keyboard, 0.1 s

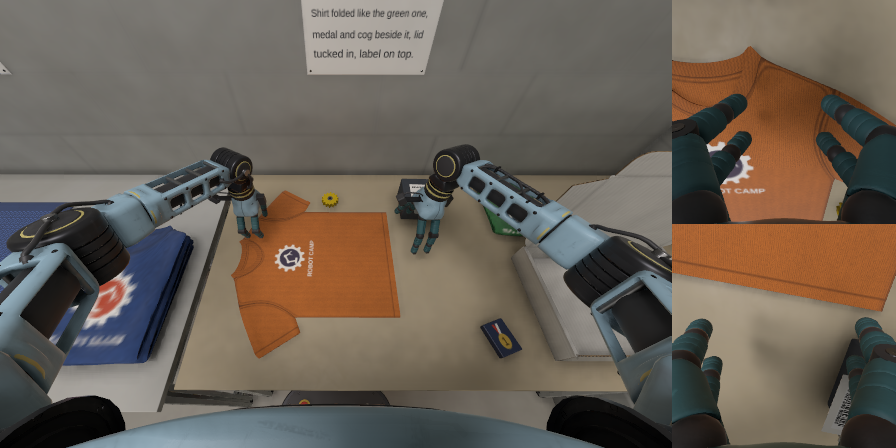R 204 579 398, -19 98 -6, -18 3 98, 112, tips 19 -66 131, 19 66 131, -19 66 131, -19 -66 131. L -232 619 442, 0 100 0, 0 0 100, 59, tips 19 38 131, 19 -38 131, -19 -38 131, -19 38 131. Base. Head 0 54. Camera 670, 0 82 58, 100 0 0

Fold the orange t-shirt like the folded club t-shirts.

R> a13 r1 w5 i1 e2 l2
